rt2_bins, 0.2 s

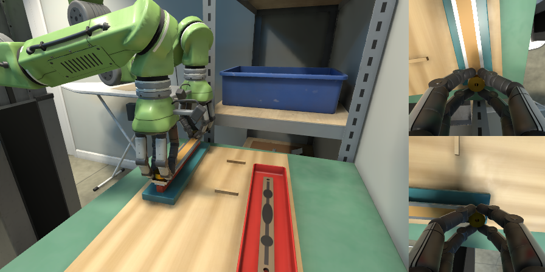R 438 -155 70, 0 0 -100, 2 -100 0, 0, tips 18 -8 147, 18 8 147, -18 7 147, -18 -7 147. L 457 74 70, 0 0 -100, -97 25 0, 2, tips 19 8 147, 18 -10 147, -18 -11 147, -18 9 147. Base. Camera 598 -518 297, -18 91 -37, 98 19 -1

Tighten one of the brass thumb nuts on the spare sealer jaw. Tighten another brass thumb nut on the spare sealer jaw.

0 128 128 128 128 128 128 255 128 132 127 128 124 126 128 123 126 128 132 126 128 128 128 128 128 128 255 128 117 123 128 141 121 128 143 121 128 116 121 128 128 128
